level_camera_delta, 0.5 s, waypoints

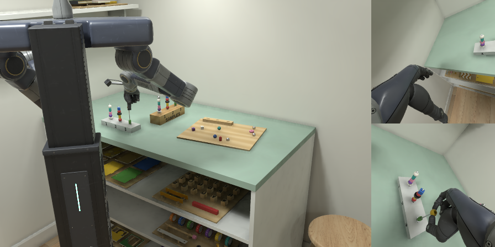R -293 574 1707, 0 100 3, -15 -3 99, 5, tips 18 32 106, 18 60 108, 6 44 64, -10 42 57, -21 41 52. L -641 465 1595, 0 100 0, 17 0 -99, 96, tips 15 12 123, 21 -106 124, 4 -106 125, -13 -107 122, -28 -104 102. Base. Camera 683, -1 36 93, 100 2 0

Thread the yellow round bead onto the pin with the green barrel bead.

R500512499500500500496t500501499i501496498m500500501r500500500l500500500 L499500500 B500500500
